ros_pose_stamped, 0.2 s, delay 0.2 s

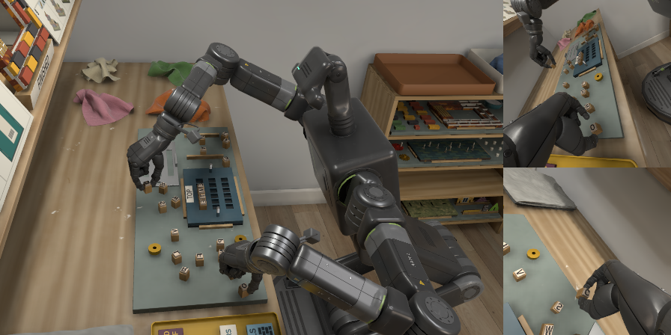R 610 29 99, 0 0 -100, 93 37 0, 4, tips 15 33 124, 16 61 125, 7 44 67, -10 40 59, -21 40 54. L 410 332 61, 0 0 -100, -37 93 0, 18, tips 15 -23 124, 15 -70 125, 6 -43 74, -10 -40 66, -22 -39 59. Base. Camera 592 1049 894, -19 -79 -58, -98 18 8
right_pose: {position: {x: 0.6104, y: 0.0289, z: 0.0993}, orientation: {x: 0.560, y: 0.829, z: 0.000, w: 0.002}}
right_gripper: {position: 0.0045}
right_thumb: {thumb_x: 0.0150, thumb_y: 0.0326, thumb_z: 0.1240}
right_index: {index_x: 0.0158, index_y: 0.0606, index_z: 0.1250}
right_middle: {middle_x: 0.0067, middle_y: 0.0436, middle_z: 0.0668}
right_ring: {ring_x: -0.0100, ring_y: 0.0403, ring_z: 0.0595}
right_little: {little_x: -0.0214, little_y: 0.0402, little_z: 0.0536}
left_pose: {position: {x: 0.4100, y: 0.3324, z: 0.0609}, orientation: {x: 0.188, y: -0.982, z: 0.001, w: 0.000}}
left_gripper: {position: 0.0184}
left_thumb: {thumb_x: 0.0150, thumb_y: -0.0233, thumb_z: 0.1244}
left_index: {index_x: 0.0149, index_y: -0.0705, index_z: 0.1251}
left_middle: {middle_x: 0.0063, middle_y: -0.0429, middle_z: 0.0739}
left_ring: {ring_x: -0.0100, ring_y: -0.0398, ring_z: 0.0658}
left_little: {little_x: -0.0217, little_y: -0.0388, little_z: 0.0593}
base: {forward: 0.0000, left: 0.0000, turn_left: 0.000}

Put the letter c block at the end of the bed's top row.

right_pose: {position: {x: 0.5721, y: 0.0039, z: 0.1005}, orientation: {x: 0.217, y: 0.976, z: -0.002, w: 0.000}}
right_gripper: {position: 0.0000}
right_thumb: {thumb_x: 0.0160, thumb_y: 0.0443, thumb_z: 0.1207}
right_index: {index_x: 0.0174, index_y: 0.0495, index_z: 0.1214}
right_middle: {middle_x: 0.0067, middle_y: 0.0436, middle_z: 0.0633}
right_ring: {ring_x: -0.0100, ring_y: 0.0419, ring_z: 0.0564}
right_little: {little_x: -0.0214, little_y: 0.0413, little_z: 0.0513}
left_pose: {position: {x: 0.4102, y: 0.3326, z: 0.0609}, orientation: {x: 0.188, y: -0.982, z: 0.001, w: 0.000}}
left_gripper: {position: 0.0183}
left_thumb: {thumb_x: 0.0151, thumb_y: -0.0226, thumb_z: 0.1244}
left_index: {index_x: 0.0147, index_y: -0.0701, index_z: 0.1250}
left_middle: {middle_x: 0.0063, middle_y: -0.0431, middle_z: 0.0739}
left_ring: {ring_x: -0.0100, ring_y: -0.0403, ring_z: 0.0661}
left_little: {little_x: -0.0214, little_y: -0.0387, little_z: 0.0589}
base: {forward: -0.0001, left: 0.0000, turn_left: 0.000}
